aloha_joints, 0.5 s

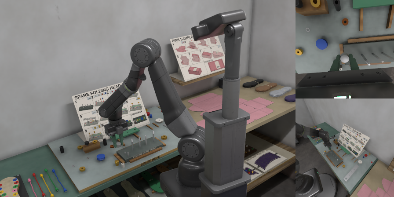R joints -44 33 100 0 46 33, 410 247 898, 0 0 -100, 19 -98 0, 27. Torso joints 440. Base. Camera -876 551 1699, 86 -33 -39, -38 -92 -7
[-0.765, 0.584, 1.748, 0.002, 0.807, 0.577, 0.25, 0.440, 0.000, 0.000, 0.000]

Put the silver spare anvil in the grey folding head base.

[-0.744, 0.582, 1.847, 0.001, 0.714, 0.557, 0.18, 0.440, 0.000, 0.000, 0.000]
